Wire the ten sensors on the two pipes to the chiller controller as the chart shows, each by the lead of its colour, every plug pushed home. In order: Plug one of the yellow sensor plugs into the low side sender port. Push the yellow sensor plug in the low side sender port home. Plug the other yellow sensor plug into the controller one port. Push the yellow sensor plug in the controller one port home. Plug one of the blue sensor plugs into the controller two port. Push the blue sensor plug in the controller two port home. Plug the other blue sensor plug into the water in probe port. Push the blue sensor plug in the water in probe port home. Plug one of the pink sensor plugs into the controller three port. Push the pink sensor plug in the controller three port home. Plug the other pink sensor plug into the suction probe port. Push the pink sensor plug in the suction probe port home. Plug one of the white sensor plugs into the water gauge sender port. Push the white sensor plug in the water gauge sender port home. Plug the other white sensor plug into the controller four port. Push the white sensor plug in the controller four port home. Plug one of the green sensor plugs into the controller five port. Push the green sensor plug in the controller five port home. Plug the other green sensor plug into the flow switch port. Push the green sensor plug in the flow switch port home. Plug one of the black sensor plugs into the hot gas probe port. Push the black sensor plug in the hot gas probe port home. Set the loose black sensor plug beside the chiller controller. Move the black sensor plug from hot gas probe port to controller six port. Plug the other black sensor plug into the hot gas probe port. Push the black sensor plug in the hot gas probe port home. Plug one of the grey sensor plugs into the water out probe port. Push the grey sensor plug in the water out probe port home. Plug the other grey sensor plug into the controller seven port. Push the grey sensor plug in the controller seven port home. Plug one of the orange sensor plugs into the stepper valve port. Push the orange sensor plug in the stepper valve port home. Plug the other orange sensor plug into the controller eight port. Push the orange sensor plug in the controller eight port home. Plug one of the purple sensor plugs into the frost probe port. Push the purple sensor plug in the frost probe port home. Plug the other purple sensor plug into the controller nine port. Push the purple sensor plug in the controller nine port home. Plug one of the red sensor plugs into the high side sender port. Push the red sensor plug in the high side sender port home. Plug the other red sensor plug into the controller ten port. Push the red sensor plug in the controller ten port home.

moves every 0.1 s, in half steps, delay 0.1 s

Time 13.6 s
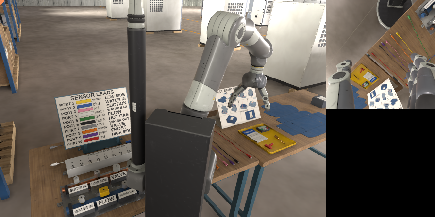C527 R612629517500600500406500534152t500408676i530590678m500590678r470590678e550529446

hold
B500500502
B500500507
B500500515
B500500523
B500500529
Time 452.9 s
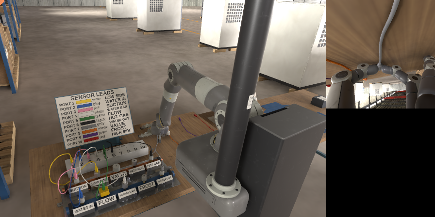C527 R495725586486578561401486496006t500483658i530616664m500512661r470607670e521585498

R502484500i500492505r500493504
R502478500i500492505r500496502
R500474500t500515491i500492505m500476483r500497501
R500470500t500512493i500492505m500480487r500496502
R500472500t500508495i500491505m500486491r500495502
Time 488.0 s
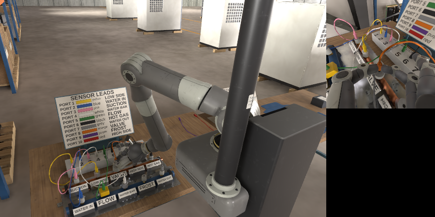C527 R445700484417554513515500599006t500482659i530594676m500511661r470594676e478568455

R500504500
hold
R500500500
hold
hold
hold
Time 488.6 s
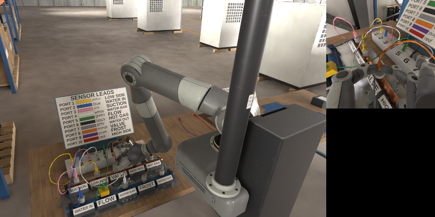C527 R445701484417554513515500599006t500482659i530594676m500511661r470595676e477570455

hold
R500502502
R500506502
R502510502
R502510500
R502512500m500484490
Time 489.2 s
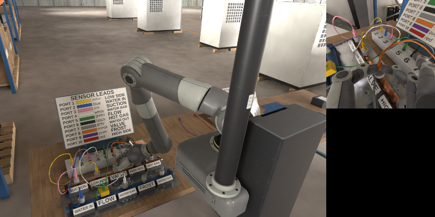C527 R445702484417554513515500599006t500482659i530594676m500511661r470595676e477572456

R502514500t500512493m500481489
R502514500t500514492m500479487
R502512500t500515490m500477484
R502510500t500517489m500474482
Rt500518488m500472480
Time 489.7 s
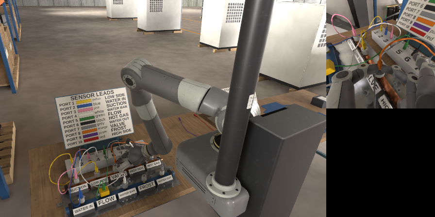C527 R445704484417554513515501599006t500482659i530594676m500511661r470595676e477573456

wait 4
Rt500513492m500481488
Rt500503499m500495498
Rt500499500m500501500
Rt500497500m500502500
R500504500t500496500m500504500
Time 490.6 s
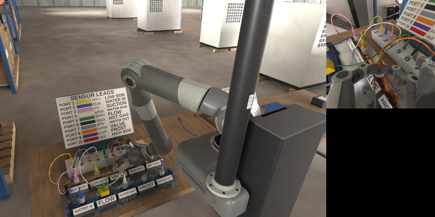C527 R445704485417554513515500599006t500482659i530594676m500511661r470595676e477574456

Rt500494500i500506497m500508500r500505497
Rt500497499i500516491m500507499r500516491
Rt500499499i500517491r500520488
Rt500501499i500516490r500518489
Ri500514491r500512492
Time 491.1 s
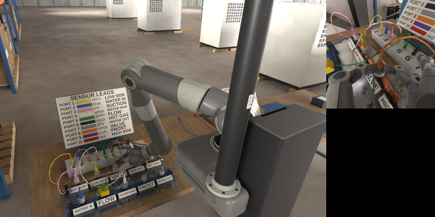C527 R445705484417554513515500599018t500477658i530607670m500519660r470607669e477574456

Ri500512491r500509494
Ri500509493r500508494
hold
R498498500i500503497
R494494501r500501499
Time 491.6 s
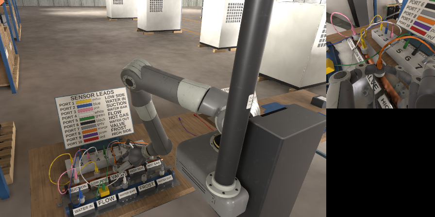C527 R445705484417554513515500599018t500478658i530623659m500519660r470624658e477574456

R492492499
R489492498i500503497
R492494499
R494496499r500502498
hold
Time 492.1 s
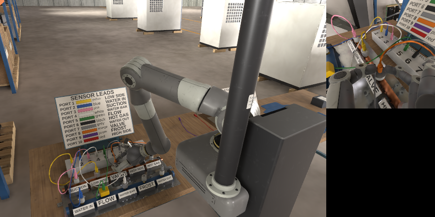C527 R443703484417554513515500599018t500478658i530621660m500519660r470623659e477572455

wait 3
Rr500503497
hold
hold
Rt500505500i500503497m500495500r500502498
hold
Rt500505500m500495500
Rt500499500m500498500
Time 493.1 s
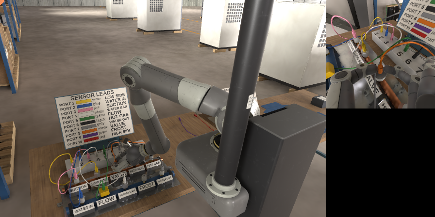C527 R443703484417554513515500599012t500481658i530621660m500516660r470622660e477572455

Rt500503498i500503498m500492496r500502498
Rt500509494i500499500m500483490r500499501
Rt500515490i500495504m500475483r500495504
Rt500515490i500492506r500492506
Rt500516491i500492506m500476485r500491507
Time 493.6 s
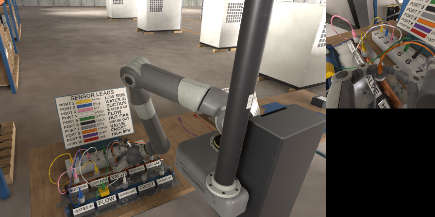C527 R443703484417554513515500599007t500482657i530620661m500513659r470620662e477572455

R502502500i500492506r500492506
R502506500i500492505r500492505
R502512500i500492505r500496502
R504518499i500492505r500498501
R504520499i500492505r500495503
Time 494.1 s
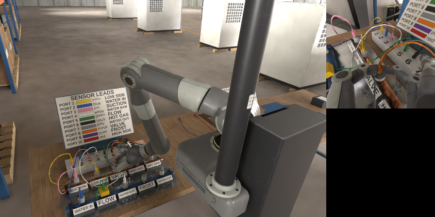C527 R443704484417554513515500599007t500483656i530606670m500513659r470607671e477573456

R502520500i500492504r500493504
hold
hold
R502508500i500496501m500475485r500497501
R502502500
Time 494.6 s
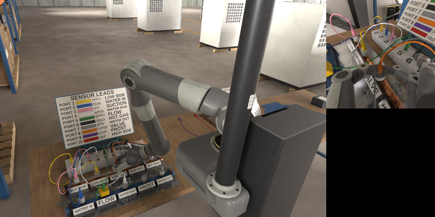C527 R443705484417554513515500599007t500483656i530597675m500513659r470601674e477574456

R502500500r500497501
R502498500r500496501
hold
R500498500
hold
hold
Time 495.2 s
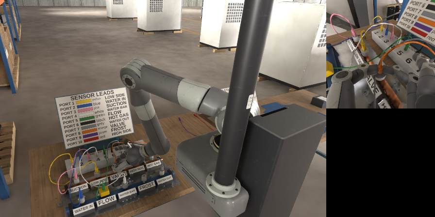C527 R443704484417554513515500599007t500483657i530594676m500513659r470594676e477573456

hold
R502496500
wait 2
Rt500512493m500481488
Rt500504498m500493497
Rt500499500m500500501
R500496500t500498500m500501500
Rt500497499m500502499
Rt500496499m500503499
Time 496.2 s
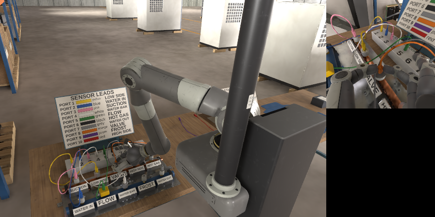C527 R443704484417554513515500599012t500481657i530594676m500516660r470594676e477573456

Rt500487501i500514493m500513499r500514493
Rt500483502i500517491m500518500r500520489
Rt500487502i500521488m500515500
Ri500515490m500508500r500517488
R502500500i500512491m500502500
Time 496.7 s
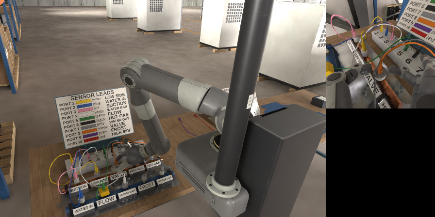C527 R443704484417554513515500599044t500465659i530615665m500533660r470615665e477572455

R506496499t500499500i500509493r500509493
R510490498t500500499i500506495r500505496
R520480497
R532470495i500501499
R543460493497500496500
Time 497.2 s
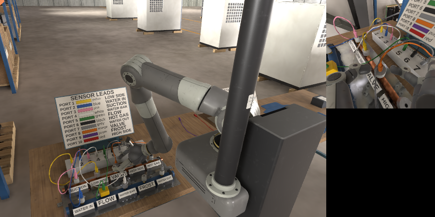C527 R446701484417554513516500599045t500465658i530624658m500533660r470624657e477570456

R547452490495500493500
R543450489492498487500
R536450488488498480500
R526454487485498474500e519410458
R518456487483496470500e524410451
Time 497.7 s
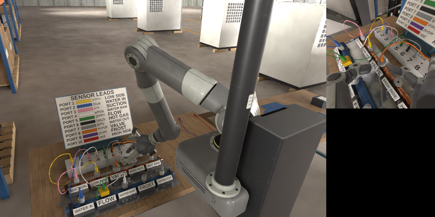C527 R458688481425565508516506599045t500465658i530624657m500533660r470624657e482553453

R512458486482496469500
R510458486482496469500
R507456483482494469500
R505458481482494469500
R502460477482492469500
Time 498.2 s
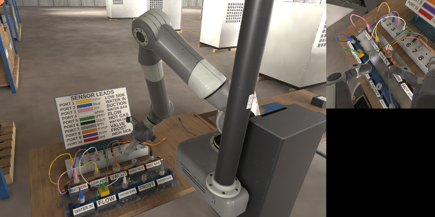C527 R462676475446584493515518597045t500465658i530624657m500533660r470624657e490530441

R502462475484492468500
R501464471485492470500
R501468467485490472500
R504474465488492476500
R504478467491494481500
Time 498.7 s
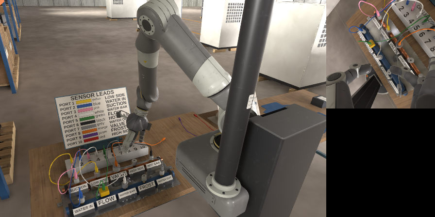C527 R463667467471593477515528595045t500465658i530624657m500533660r470624657e496521430

R501484471494496489500
R501490480
R500496490498498498500
R500498498
hold
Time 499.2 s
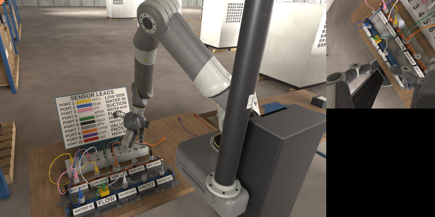C527 R464663461478594473515531594045t500465658i530624657m500533660r470624657e496518425

hold
hold
R504500510500498498500t500507500m500495500
R508502525501494496500
R516504546503486493500m500495500
R523506563504480489500t500504500m500495500e479526522
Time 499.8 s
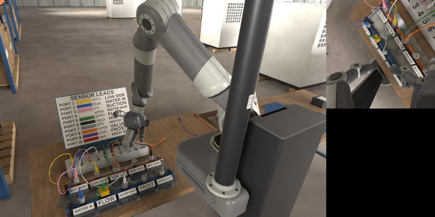C527 R465664465481594472512530595036t500470658i530624657m500529660r470624657e495520428

R525508577506476487500t500503500m500495500e474534525
R529510584509472484500
R531508588511470482500t500498500m500499500
R532508590511470482500t500501499i500498502m500495499r500498502
R532510590511470484500t500502500i500501500m500499500r500501500
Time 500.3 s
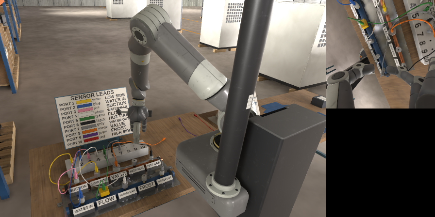C527 R473666485499597476493524597028t500473658i530624657m500524660r470624657e490528434

R532510590513468484500t500502499i500499501m500496499r500499501
R531510588516468485500t500506498i500495504m500492497r500496503
R531510588516470485500t500501500i500500499m500501501r500500499e480538516
R532510590518470487500i500504496r500504496e480538514
R532512592518470487500i500508492r500503497
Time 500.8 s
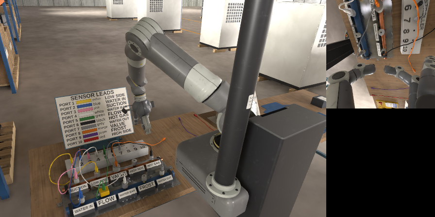C527 R483669513520598493465514592020t500476657i530618663m500519659r470618663e484541443

R534514590520470486500i500508493
R534514590520470488500i500505496r500503497
R534516590521470490500i500505496m500501500r500503497
R536524591523470492500i500501499r500505496
R534532590523470492500
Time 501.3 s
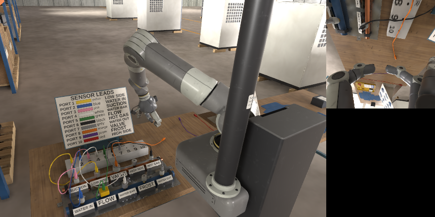C527 R493673539530594517440505580025t500475658i530625656m500523660r470616664e482550450

R533540586523470492500r500505496
R532554578523470494500r500505496
R528566570526470498500r500504496
R525576561526470500500
R523582549524472500500r500504496
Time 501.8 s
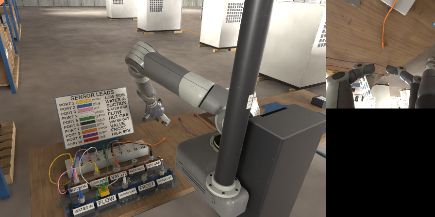C527 R501688563527586544420494560026t500474658i530623658m500523660r470622660e482564460

R519580539520478501500i500502498r500503497
R513568530514482502500
R507548519511488502500
R506528509r500503497
R500514502
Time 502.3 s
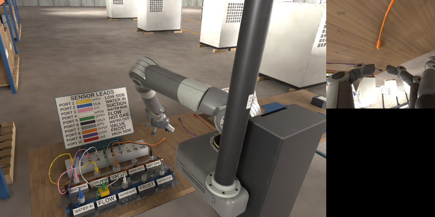C527 R505705572519579559412488545026t500474658i530623659m500523660r470620661e483577467

hold
Rr500503497
hold
Rr500503497
Rr500503497
Rr500503497
hold
Rr500505496
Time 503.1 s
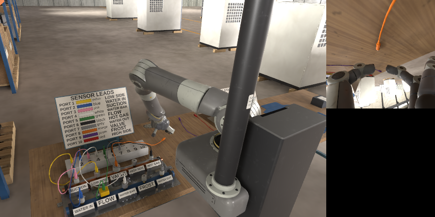C527 R505706572518579559412487545026t500474658i530623659m500523660r470616665e483578467

R500508500502502500500
R500520502502504500500
R498538502500508500500r500505496
R498552502500510500500r500505496
R498556500502510500500
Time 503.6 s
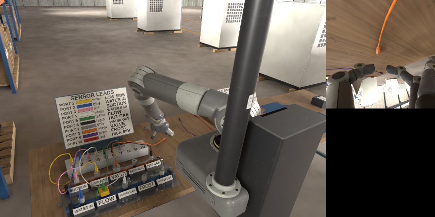C527 R505714573522578558414487550026t500474658i530623659m500523660r470622659e481588466

R498554500502508500500
R500542500500504500500r500502498
R502530500500502500500
R500516502
R500510498
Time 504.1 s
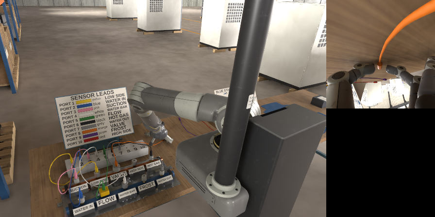C527 R505724573525578558417487554026t500474658i530623659m500523660r470623659e481600464

hold
hold
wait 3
Rt500504501i500502498m500495500r500502498
hold
Rm500495500
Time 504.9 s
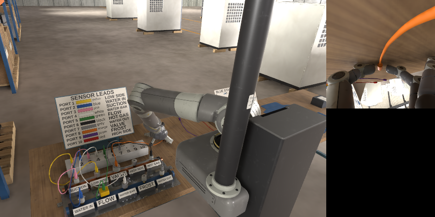C527 R506725573525578558416487553024t500475657i530623659m500523660r470623659e481601464

Rt500503501m500495500
Rt500503501m500495500
Rm500495500
Rt500504500m500495500
Rt500504500m500495500
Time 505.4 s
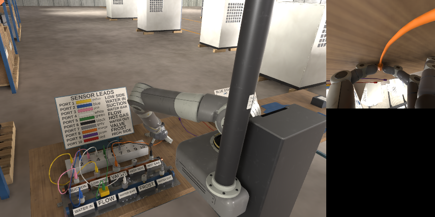C527 R506725573525578558417487554011t500480658i530622659m500515660r470622659e481601464

Rt500504500m500495500
Rt500502499i500502498m500495497r500502498
Rt500507495i500499501m500485490r500499501
Rt500513491i500495504m500477483r500495504
Rt500515490i500492506m500475481r500492506
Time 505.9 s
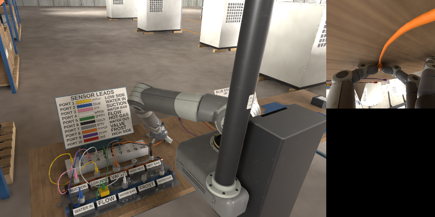C527 R505725573525578558417487553006t500482658i530621660m500512661r470621660e481601464

R500502500t500517490i500491507m500473481r500491507
Ri500492506r500492506
R502500500i500492506r500492505
R502496500i500492506
R502490500i500492506r500496503
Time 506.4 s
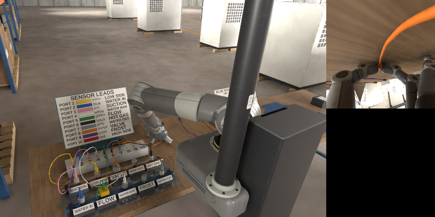C527 R505725573524578558417486553006t500483658i530616665m500512661r470610669e481600464

R502484500i500494504r500494504
R500478500
R500474500t500513492i500498501m500477484r500500499
R500470500t500510494i500495503m500482488r500504497
R500472500t500507496i500494503m500486491
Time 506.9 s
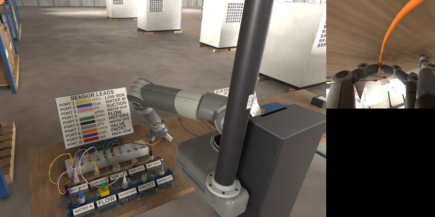C527 R505720573524578558417487553006t500483658i530607670m500512661r470599676e480595464

R500478502r500507496
R500490500r500508495
R500496500i500496502
hold
hold
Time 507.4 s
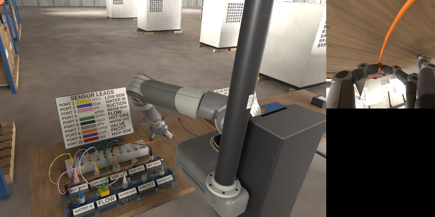C527 R505715573525578558417487554006t500482658i530601674m500512661r470604673e480591464

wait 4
R500502500
hold
hold
hold
R498488498
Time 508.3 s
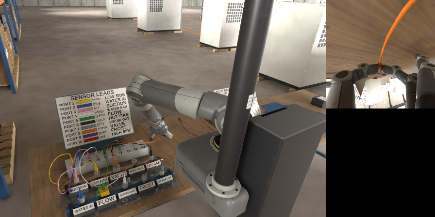C527 R505715573525578558417487554006t500482658i530598675m500512661r470603673e480591464

R495472495498500500500
R492450491492502503500
R494430487487506506500
R489410486483508509500t500509495i500499500m500483489e527392514
R487400484480508512500t500511494m500481487e537386512
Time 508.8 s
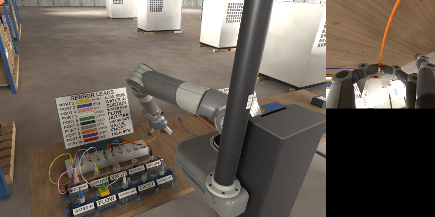C527 R504705571524581554418487555006t500482658i530598675m500512661r470603673e482578465

R484396480476510514500t500513493i500499500m500478485e544388509
R484396480476510514500t500514492i500498501m500476483
R483396481476510516500t500516490m500474481
R480398477476510516500m500473480
R475400474476510516500i500499500
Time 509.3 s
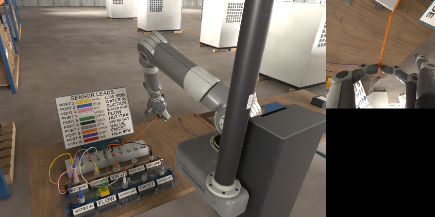C527 R499677565516592535424488564006t500482658i530596676m500512661r470603673e493549466

R469402473476510516500
R460408468476510516500e528454487
R454416465478512516500e524462486
R443424461479512518500e522466488
R438432456479510520500
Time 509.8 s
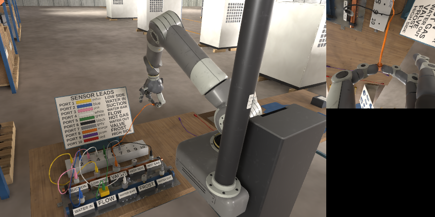C527 R489651556503599515432491573006t500482658i530595676m500512661r470603673e503532462

R431442453479510520500
R425450452479510520500
R420460449479510520500
R416466447481512519500
R416476447481512521500
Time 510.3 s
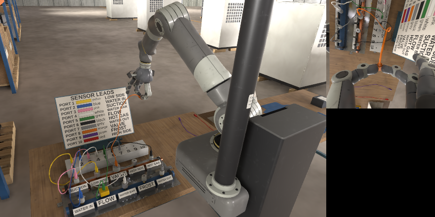C527 R467634541484599496442493581006t500482658i530595676m500512661r470603673e507525458

R416484445482510523500t500515491i500499500m500475482e497498492
R425504450484510523500t500516490m500474481
R438528458484512523500m500473480
R463554472484512523500i500501500
R488576488484512525500
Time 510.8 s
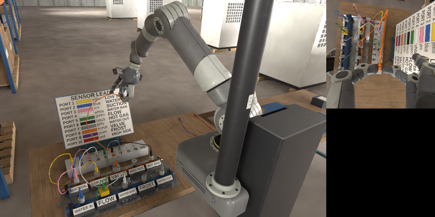C527 R447634528465593485452496587006t500482658i530594676m500512661r470603673e506525458

R511592502486512525500
R524602510488512524500
R529608513488512524500e523560573
R527608514488512526500e525572575
R520610511488514526500
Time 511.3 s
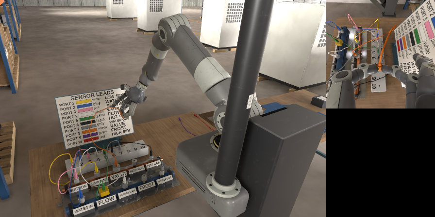C527 R448659528444580479462498592006t500482658i530595676m500512661r470603673e510537474

R515610508490514524500
R511606504492512522500
R507598503493510519500
R504582501496508513500
R502562502499506508500
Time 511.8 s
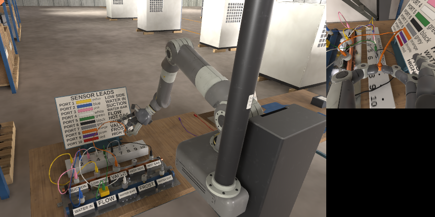C527 R451690530426563478472501596006t500482658i530595676m500512661r470603673e519565494

R502538500
R502522500
R500508502500500500500t500515491i500499500m500475482
Rt500512493i500497501m500479486r500503498
Rt500508495i500495502m500484490r500502499
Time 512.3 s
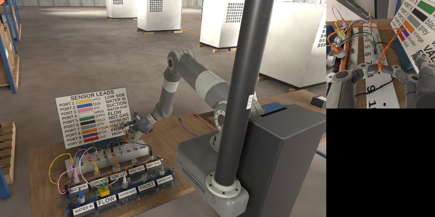C527 R451697531424561479474500596006t500482658i530594676m500512661r470603673e520571496

Rt500508496i500498501m500486491r500503498
Ri500501500r500504497
hold
hold
R500506498
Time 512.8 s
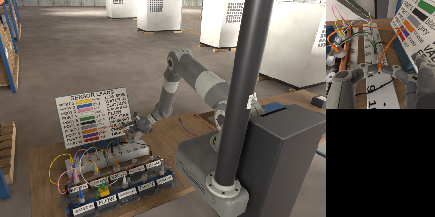C527 R451697531424561479474500596006t500482658i530593677m500512661r470602674e520571495

R500512498498500502500
R502522500497500505500e501528506
R502530502497500505500
R500530500
R500526498498502502500
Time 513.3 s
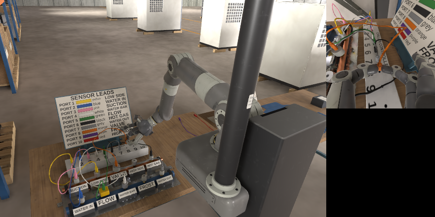C527 R451702530422559478474501596006t500482658i530593677m500512661r470601675e520577497

R502522500
R502518500
R500514500t500509495i500501499m500486492r500507496
R500512500
R502514500t500511494m500483490
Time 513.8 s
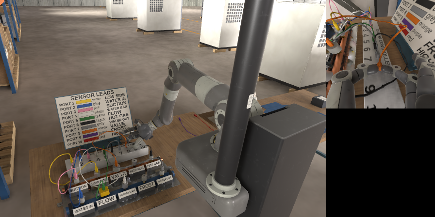C527 R451707530421558478474502597006t500482658i530593677m500511661r470602674e521582498

R504514499t500512493m500481488
R504514499t500514492m500478486
Rt500516490m500476484
Rt500517489m500474482
R502510498t500518489m500473481
